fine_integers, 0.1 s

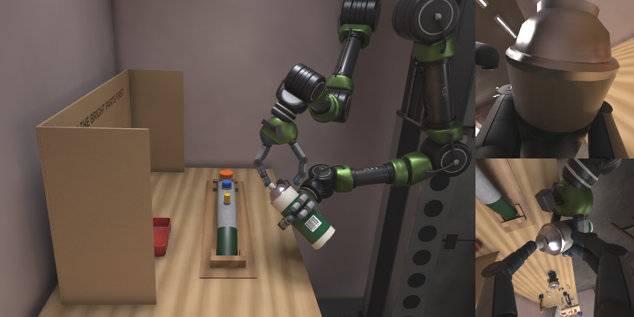R 418 342 231, -11 29 -95, -98 14 16, 53, tips 0 -37 146, 12 33 146, -12 33 147. L 399 421 176, 31 91 26, 64 0 -77, 4, tips 0 12 142, 12 -10 143, -12 -10 143. Base. Camera 589 1213 609, -6 -93 -35, -100 6 4
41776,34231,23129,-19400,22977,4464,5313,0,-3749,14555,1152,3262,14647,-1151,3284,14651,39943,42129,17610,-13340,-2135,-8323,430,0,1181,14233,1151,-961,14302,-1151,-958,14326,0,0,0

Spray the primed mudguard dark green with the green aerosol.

41512,31109,24581,-19479,22915,4809,3698,0,-2795,14556,1151,3282,14645,-1151,3306,14651,40295,38720,19894,-13280,-2138,-8337,0,0,-511,13442,1152,-408,14162,-1151,-76,14032,-22,-22,-2
